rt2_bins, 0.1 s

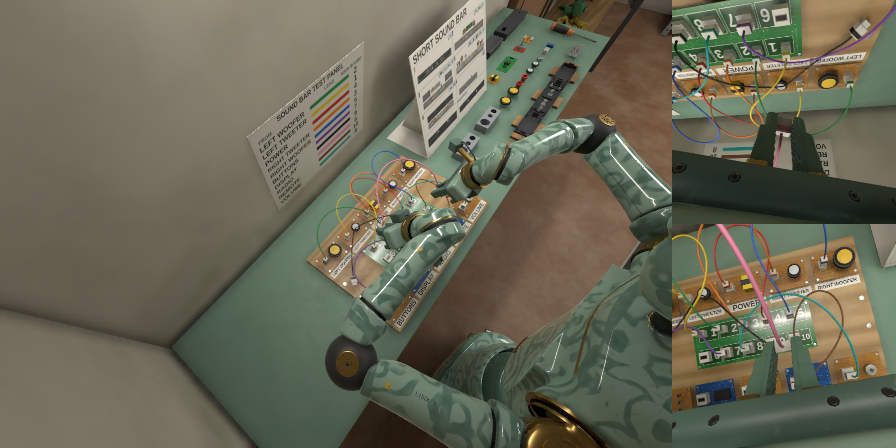R 566 -104 172, 48 8 -87, 17 -99 0, 17. L 579 91 178, 60 1 -80, 16 98 13, 17. Base. Camera 357 392 869, 40 -28 -87, -66 -75 -6

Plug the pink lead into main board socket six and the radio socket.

0 128 128 128 128 128 128 255 120 127 123 122 132 145 255 128 128 128
